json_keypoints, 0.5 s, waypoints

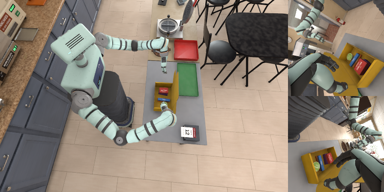R 565 -176 256, 25 10 -96, -35 94 0, 44, tips 13 11 105, 18 67 105, 4 67 105. L 554 159 255, 30 -5 -95, 1 100 -4, 41, tips 13 -12 104, 18 -66 105, 3 -67 105. Base. Camera 469 -450 1171, -6 37 -93, 100 9 -3
{"right": {"points": [535.2, -187.6, 371.9, 576.4, -205.7, 256.2, 553.9, -146.2, 256.4], "thumb": [12.6, 11.0, 104.7], "index": [17.7, 67.1, 105.3], "middle": [3.5, 67.4, 104.8]}, "left": {"points": [517.7, 164.6, 368.9, 554.6, 189.6, 253.4, 553.7, 128.3, 256.1], "thumb": [13.2, -12.4, 104.3], "index": [17.5, -65.8, 105.0], "middle": [3.2, -66.8, 105.0]}, "base": [0.0, 0.0, 0.000]}

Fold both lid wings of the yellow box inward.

{"right": {"points": [578.4, -139.6, 357.4, 649.1, -152.2, 256.1, 611.3, -102.6, 243.5], "thumb": [13.2, 10.8, 104.1], "index": [17.7, 67.3, 105.3], "middle": [3.5, 67.6, 104.9]}, "left": {"points": [568.7, 162.9, 357.5, 637.3, 181.1, 255.6, 605.0, 127.3, 244.2], "thumb": [12.2, -10.4, 104.6], "index": [17.6, -67.3, 105.3], "middle": [3.2, -67.5, 105.0]}, "base": [0.0, -0.1, 0.000]}
